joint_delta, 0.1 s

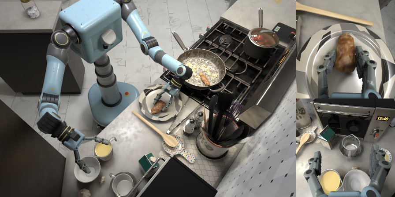R joints 56 50 80 62 -78 162, 658 -532 208, 84 17 -51, 21 -98 2, 104. L joints 70 -18 41 38 -98 116, 627 -103 23, -11 -70 -70, -99 2 13, 45. Torso joints 356. Camera 965 -594 1036, -35 41 -85, 76 65 0

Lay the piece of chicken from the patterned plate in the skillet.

R503497495497499497500 L497500496494512491497
